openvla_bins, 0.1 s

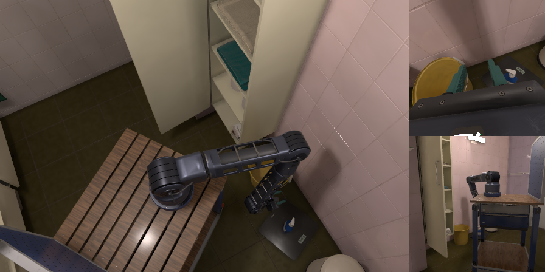R 438 349 1885, 80 -7 59, 34 87 -35, 46. Camera 2316, -3 -40 -92

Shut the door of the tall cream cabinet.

126 114 115 124 121 126 107
